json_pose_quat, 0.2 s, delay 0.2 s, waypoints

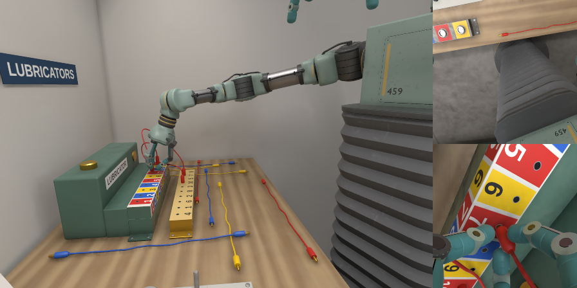R 630 -519 115, 36 -13 -92, 86 -33 38, 18, tips 0 -20 147, 15 3 145, -15 4 145. L 382 -23 518, 0 0 -100, 0 -100 0, 142, tips 0 82 147, 71 -41 147, -71 -41 147. Base. Camera 761 344 384, -39 -89 -23, -91 41 -3
{"right": {"position": [0.630, -0.519, 0.115], "rotation": [0.159, 0.807, 0.557, 0.111], "gripper": 0.018, "thumb": [0.000, -0.020, 0.147], "index": [0.015, 0.003, 0.145], "middle": [-0.015, 0.004, 0.145]}, "left": {"position": [0.382, -0.023, 0.518], "rotation": [0.001, -1.000, 0.000, 0.001], "gripper": 0.142, "thumb": [0.000, 0.082, 0.147], "index": [0.071, -0.041, 0.147], "middle": [-0.071, -0.041, 0.147]}, "base": [0.000, 0.000, 0.000]}

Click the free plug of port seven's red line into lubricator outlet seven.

{"right": {"position": [0.635, -0.520, 0.127], "rotation": [0.072, 0.819, 0.567, 0.048], "gripper": 0.021, "index": [0.016, 0.007, 0.145], "middle": [-0.016, 0.007, 0.145]}, "left": {"position": [0.383, -0.023, 0.518], "rotation": [0.000, -1.000, 0.000, 0.001]}, "base": [-0.001, 0.000, 0.000]}
